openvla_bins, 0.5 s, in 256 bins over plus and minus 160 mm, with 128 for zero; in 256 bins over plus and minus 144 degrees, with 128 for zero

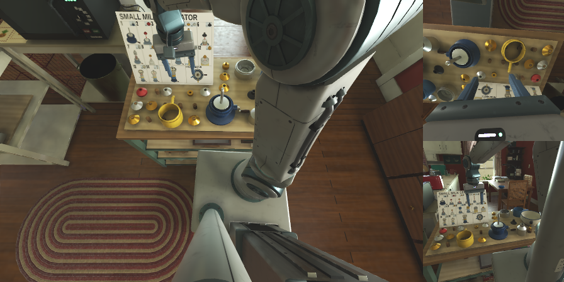R -106 -244 527, 1 33 94, -99 15 -4, 69. Base. Head 3 69. Camera 678, 0 -36 -93

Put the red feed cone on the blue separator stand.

128 131 138 127 128 128 160 128 128 128 128 128
